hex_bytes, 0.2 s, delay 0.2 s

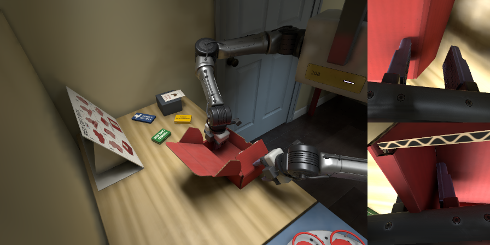R 64 671 687, -10 98 15, 57 18 -80, 23. L 207 611 485, -37 78 51, 45 63 -63, 46. Base. Camera 694, -6 62 78, 99 10 0

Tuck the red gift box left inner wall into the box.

800800800800800800C0B80179F8CB66B80B7F983A800800800
